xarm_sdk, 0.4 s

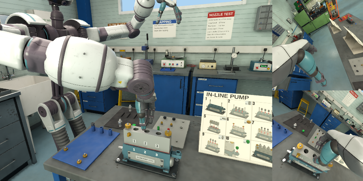R 681 -248 200, 1 0 -100, -2 100 0, 35, tips 21 30 153, 34 85 154, 9 86 154. L 638 371 632, -1 0 -100, -96 -27 1, 119, tips 21 14 152, 30 -130 154, 6 -130 154. Base. Camera 873 -817 540, -36 88 -32, 93 37 -3
right.set_servo_cartesian([681.2, -248.3, 199.7, -180.0, 0.4, -178.9])
right.set_gripper_position(249)
right.move_thumb(21.4, 30.5, 153.3)
right.move_index(33.9, 85.5, 154.4)
right.move_middle(8.8, 85.9, 154.2)
left.set_servo_cartesian([638.0, 370.5, 631.6, 179.6, 0.1, -74.2])
left.set_gripper_position(850)
left.move_thumb(21.5, 13.6, 151.9)
left.move_index(29.9, -129.6, 153.6)
left.move_middle(5.8, -130.1, 154.5)
base.move(0.0, 0.0, 0.0)

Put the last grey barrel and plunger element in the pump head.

right.set_servo_cartesian([601.2, -221.2, 217.8, -179.8, 0.1, -166.1])
right.set_gripper_position(290)
right.move_thumb(21.5, 27.7, 153.2)
right.move_index(33.9, 87.8, 154.4)
right.move_middle(8.8, 88.5, 154.2)
left.set_servo_cartesian([637.5, 370.7, 631.3, 179.6, 0.2, -74.2])
base.move(-0.2, 0.0, 0.0)
